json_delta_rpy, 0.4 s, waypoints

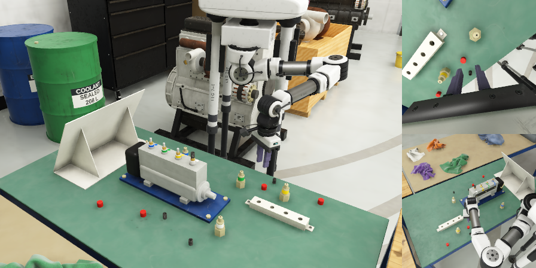R 540 154 113, 0 -1 -100, -72 -69 1, 29. Base. Camera 1612 250 809, -83 -26 -48, -30 95 1

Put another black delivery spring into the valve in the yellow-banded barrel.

{"arm": {"position": {"x": -35.0, "y": 48.5, "z": -46.3}, "rotation": {"roll": 0.1, "pitch": 0.1, "yaw": 0.0}}}
